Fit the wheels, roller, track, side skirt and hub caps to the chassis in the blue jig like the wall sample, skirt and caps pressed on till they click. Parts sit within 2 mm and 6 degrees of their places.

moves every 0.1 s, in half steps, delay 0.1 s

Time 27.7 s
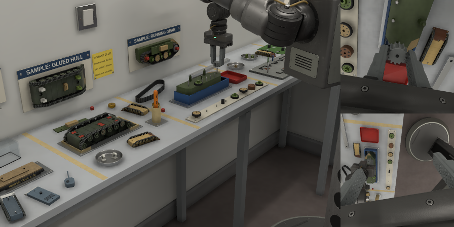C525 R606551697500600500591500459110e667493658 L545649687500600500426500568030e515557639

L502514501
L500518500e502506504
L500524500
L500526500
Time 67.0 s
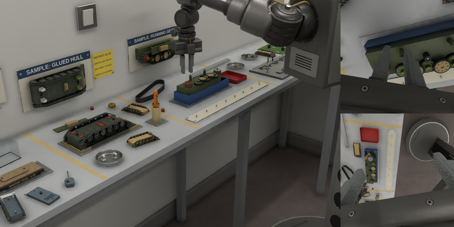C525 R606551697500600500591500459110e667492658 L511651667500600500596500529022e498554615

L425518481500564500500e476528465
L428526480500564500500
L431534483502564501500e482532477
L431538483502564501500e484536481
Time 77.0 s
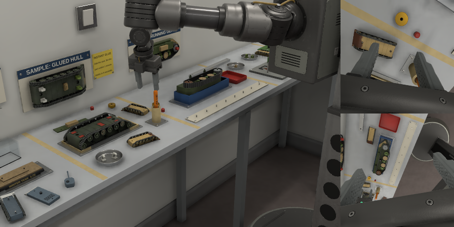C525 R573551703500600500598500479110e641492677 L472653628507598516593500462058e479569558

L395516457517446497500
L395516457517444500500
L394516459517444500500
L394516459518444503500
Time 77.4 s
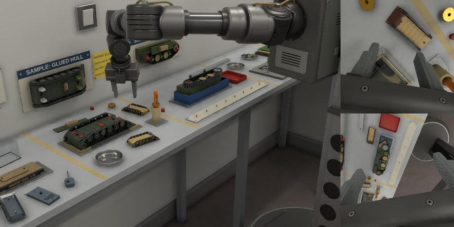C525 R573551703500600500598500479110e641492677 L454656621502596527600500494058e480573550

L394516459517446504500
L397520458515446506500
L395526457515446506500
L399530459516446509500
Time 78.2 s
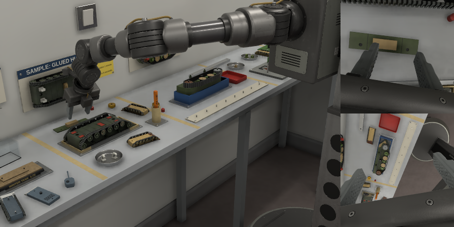C525 R573551703500600500598500479110e641492677 L412666603470588538577499563058e482582544

hold
hold
hold
hold
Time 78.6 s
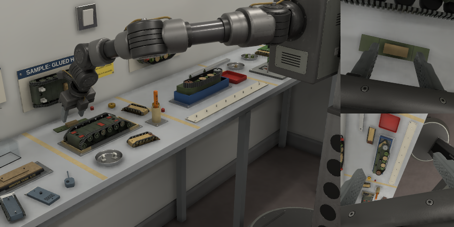C525 R573551703500600500598500479110e641492677 L410667603467587537574500567058e481582544

hold
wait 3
L500512500
L501524498
L501530498
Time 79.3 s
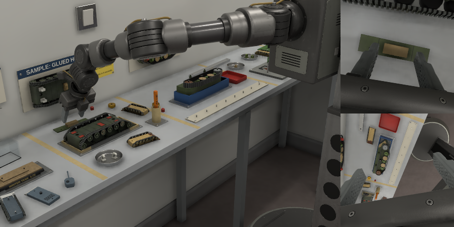C525 R573551703500600500598500479110e641492677 L410669603467587537574500567058e481583545

L501526498
L500516500
hold
hold
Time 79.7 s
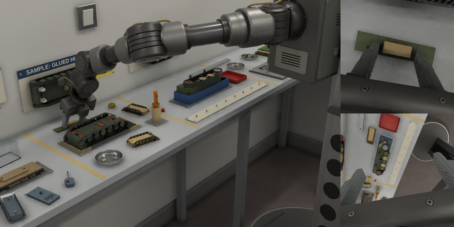C525 R573551703500600500598500479110e641492677 L410672603467587537574500567058e481585546

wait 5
L500500497500500500460
L500500497500500500460
L500500500500500500460
L502498501500500500460
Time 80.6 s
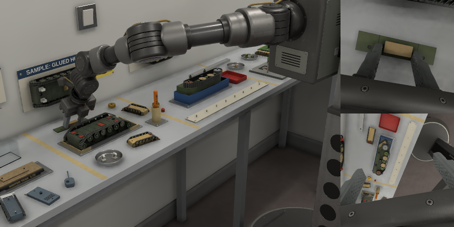C525 R573551703500600500598500479110e641492677 L410673602467587537574500567043e481585546

L502498501500500500490
L500498500500500500490
L500490500500500500490
L500470500
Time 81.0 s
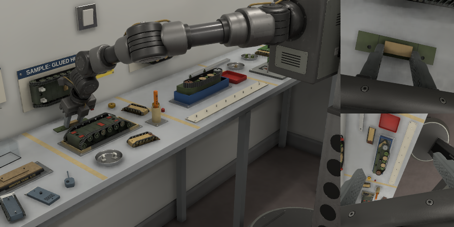C525 R573551703500600500598500479110e641492677 L410672602467587537574500567043e481585545

L512452497500494500500
L532440493500484500500
L547444492500474500500
L548454498500466500500
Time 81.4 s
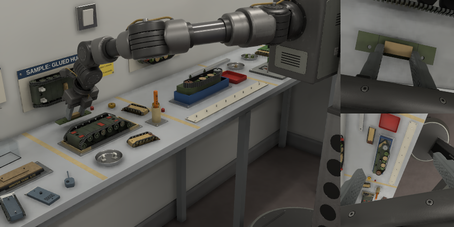C525 R573551703500600500598500479110e641492677 L415662601463586534567500574043e484581538

L552468513501458498500
L558480532500448497500
L566488545498442499500
L570488553497436500500
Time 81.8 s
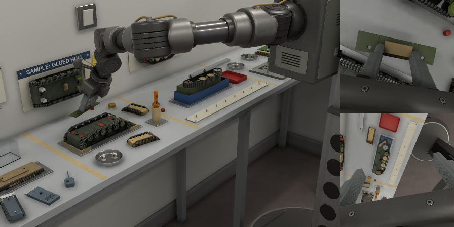C525 R573551702500600500598500479110e641492677 L425657604456587522544499590043e485580536

L575488554498434499500e466476606
L576488555500434500500e467462632
L576488555500434500500e476448650
L579488554498432499500e488440664
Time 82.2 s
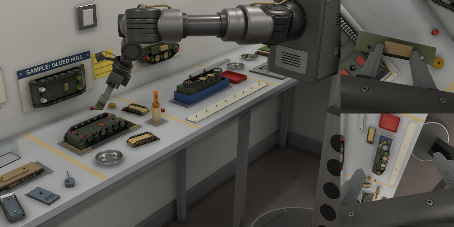C525 R573551703500600500598500479110e641492677 L440655615450587502501499600043e479575554

L579488551498432499500e504438673
L580488553497432500500e521434670
L580488553497432500500e536440663
L583488552498432499500e546452649
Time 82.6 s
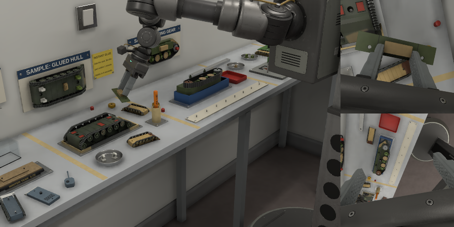C525 R573551703500600500598500479110e641492677 L455652626454586479457499590043e479563586

L585488553500432497500e554458634
L586488554500434497500e560462622
L585488556498434499500e566466611
L585488556500434500500e567474599
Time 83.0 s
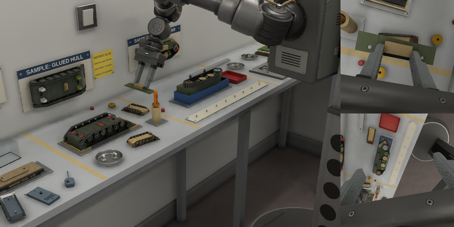C525 R573551703500600500598500479110e641492677 L474650637471587459418500557043e492553619

L584488558500434500500e561484583
L584488558501434498500e553496570
L584488558501434498500e547500558
L586490559500434500500e541506549
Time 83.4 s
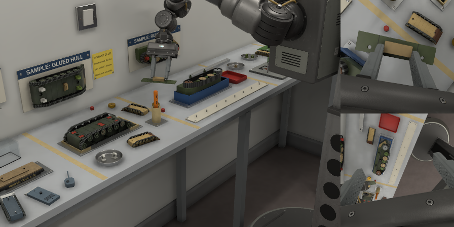C525 R573551703500600500598500479110e641492677 L488648648490587451402500521043e501551631

L586490559500434500500e536508543
L585490561501434498500e527508531
L585488561501434498500e521504522
L583488562501434498500e511508515
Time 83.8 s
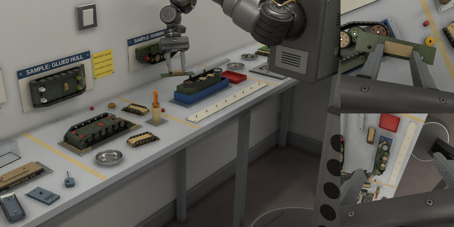C525 R573551703500600500598500479110e641492677 L508645661515587452405500470043e510552641

L582490561500436500500
L575492556500440500500
L559504545501450498500
L535520530501462498500
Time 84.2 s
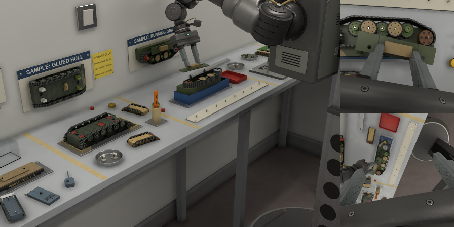C525 R573551703500600500598500479110e641492677 L523644673532587462424500435043e509556641

L515524513501476498500
L505516503500488500500
hold
hold
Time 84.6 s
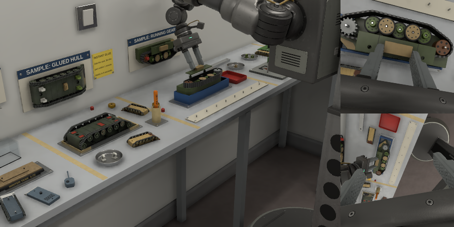C525 R573551703500600500598500479110e641492677 L524647674537586466432500426043e506560640

hold
L499504502
L498510503
L499516502
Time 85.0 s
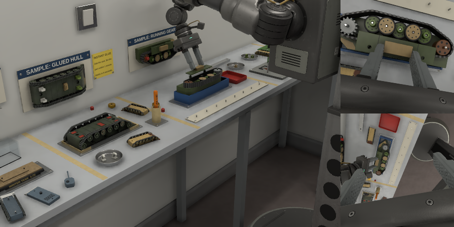C525 R573551703500600500598500479110e641492677 L524648675537587466432500427043e506561640

L500516500
L500512500
L500508500
hold
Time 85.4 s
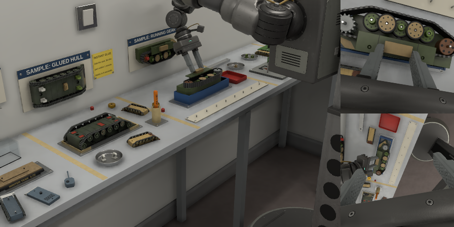C525 R573551703500600500598500479110e641492677 L524651675537587466432500427043e506563641

hold
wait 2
L503510500
L505518496
L505526496
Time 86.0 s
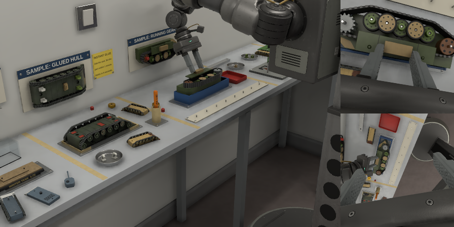C525 R573551703500600500598500479110e641492677 L524651675537587466432500427043e506563641

L506534495
hold
L506532495
hold
hold
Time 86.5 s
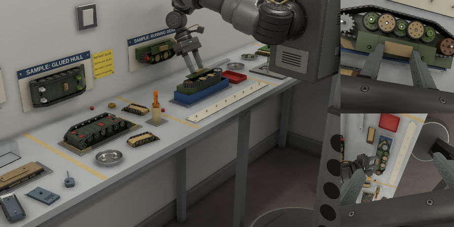C525 R573551702500600500598500479110e641492678 L524651675537586466432500426043e506564641

L504516498
L500502500
L500496500
L500492500
hold
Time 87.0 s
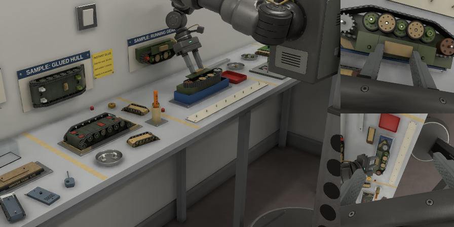C525 R573551703500600500598500479110e641492677 L524651675537586466432500427043e506564641

L502492501
hold
hold
L500498500
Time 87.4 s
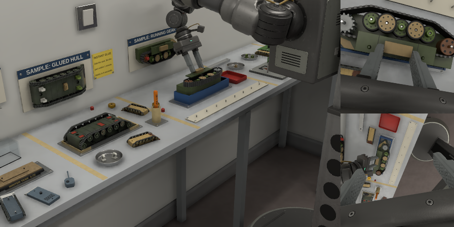C525 R573551703500600500598500480110e641492677 L524651675536587466432500427043e506563641

L500500500
L500504500
L500504500
hold
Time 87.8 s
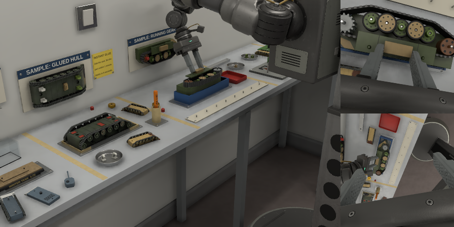C525 R573551703500600500598500480110e641492677 L524651675537587466432500427043e506563641

hold
L501500498500500500511
hold
hold
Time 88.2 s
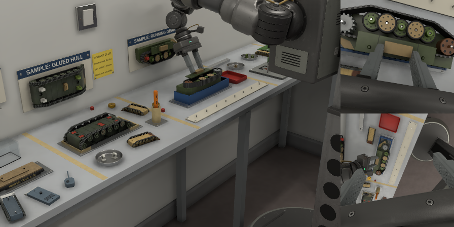C525 R573551703500600500598500479110e641492677 L524651675537587466432500427043e506564641

L500500500
L500496500
L500480500502502501500e504478498
L497466498503506502500
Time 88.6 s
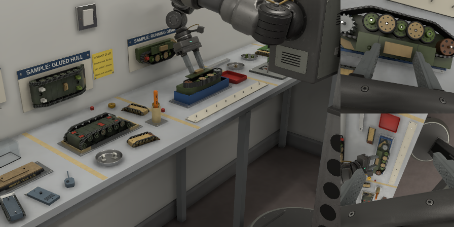C525 R573551703500600500598500479110e641492677 L524651675537587466432500427054e506564641

L487466483505512506500
L476476465509518509500
L460490446512524511500
L446502434515528510500
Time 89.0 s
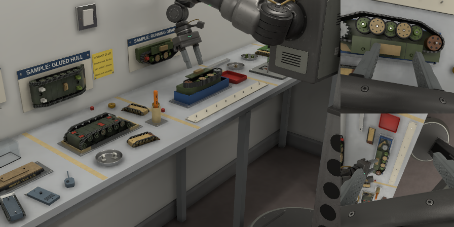C525 R573551703500600500598500479110e641492677 L521645670529590467425500433054e504557637

L442510426516530512500e453474425
L442512426516530512500e457474423
L445512429516530512500
L445514429517532510500
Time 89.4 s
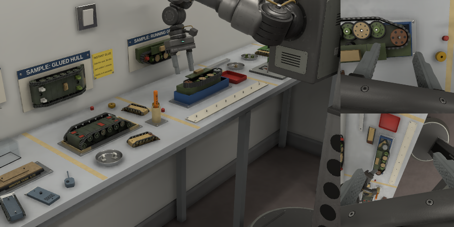C525 R573551703500600500598500480110e641492677 L510647656516595473413500450054e495552622

L447522430519532508500
L447530433520530507500
L453542439520530507500e458536408
L456552444520530507500e461550413
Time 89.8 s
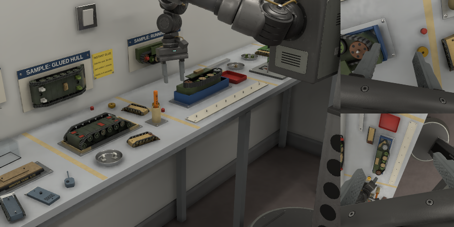C525 R573551703500600500598500479110e641492677 L498653641505599485404500472054e484553600

L461562452519530504500e464564413
L465564456518530503500e470564415
L471554465516524502500e479562426
L481538474513518502500e487550442
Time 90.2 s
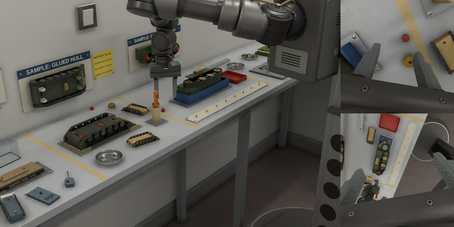C525 R573551703500600500598500479110e641492677 L492664633501600496400500490054e479563587

L490520486e492530463
hold
L499500502
L500500503500500500500
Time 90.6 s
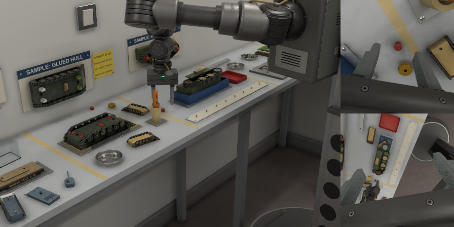C525 R573551703500600500598500479110e641492677 L490668630500600500400500496054e477569579

hold
hold
L498512499500500500474
L498524499
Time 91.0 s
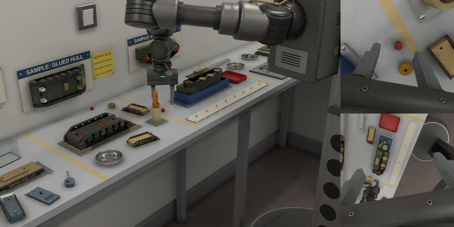C525 R573551703500600500598500479110e641492678 L490668631500600500400500496054e477569579

L498530499
L498528499
hold
L500506500
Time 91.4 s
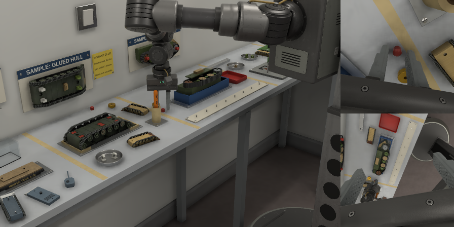C525 R573551703500600500598500479110e641492677 L489673630500600500400500496028e477573580

hold
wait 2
L500500500500500500472
hold
hold
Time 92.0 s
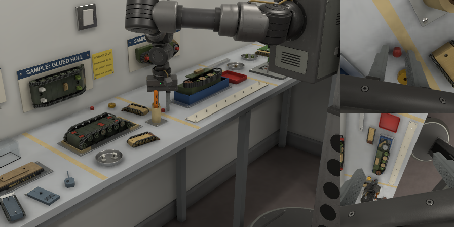C525 R573551703500600500598500479110e641492678 L489674631500600500400500496022e477573580

hold
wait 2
L500488500
L502470501
L510448510
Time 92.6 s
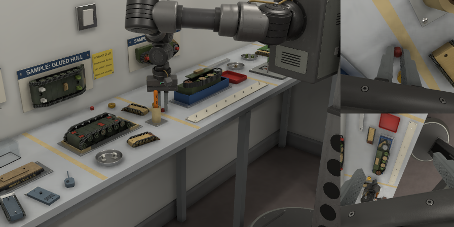C525 R573551703500600500598500479110e641492677 L489672630500600500400500496013e477572579

L525434523
L544428539e511448540
L559428552
L569432559
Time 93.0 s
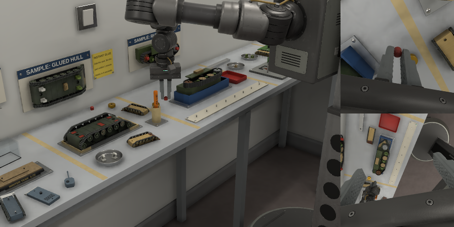C525 R573551702500600500598500479110e641492677 L494661635500600500400500496013e478566582

L574436565
L571446563
L562458557
L547480541
